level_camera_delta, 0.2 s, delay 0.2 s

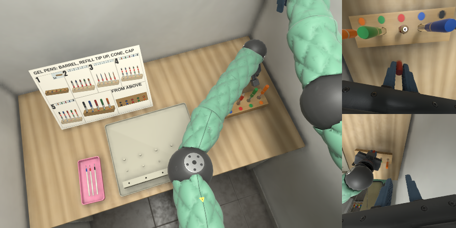R 383 655 656, 19 95 -24, 78 0 63, 30. L 293 957 537, 0 100 1, -100 0 1, 14. Base. Camera 1068, 0 93 37, 100 0 0

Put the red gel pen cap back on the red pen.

R500500500 L498415451499500500486 B500500500
